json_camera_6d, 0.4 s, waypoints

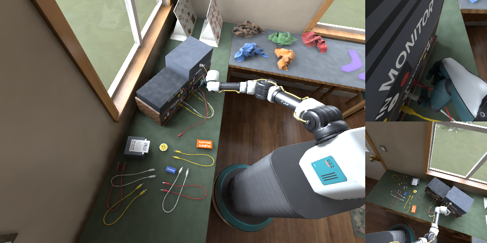R 125 -260 1268, -57 43 70, 52 -47 71, 11, tips 18 28 106, 18 66 108, 6 44 74, -10 41 65, -21 40 59. Base. Camera 1054, 3 -48 -88
{"arm": {"position": [0.125, -0.260, 1.268], "rotation": [-0.634, -0.772, -0.048, 0.520, -0.472, 0.712], "gripper": 0.011, "thumb": [0.018, 0.028, 0.106], "index": [0.018, 0.066, 0.108], "middle": [0.006, 0.044, 0.074], "ring": [-0.010, 0.041, 0.065], "little": [-0.021, 0.040, 0.059]}, "base": [0.000, 0.000, 0.000]}

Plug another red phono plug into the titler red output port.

{"arm": {"position": [0.128, -0.238, 1.223], "rotation": [-0.811, -0.581, -0.063, 0.409, -0.641, 0.650], "gripper": 0.011, "thumb": [0.017, 0.028, 0.107], "index": [0.018, 0.065, 0.108], "middle": [0.006, 0.044, 0.074], "ring": [-0.010, 0.040, 0.066], "little": [-0.021, 0.040, 0.059]}, "base": [0.000, 0.000, 0.000]}
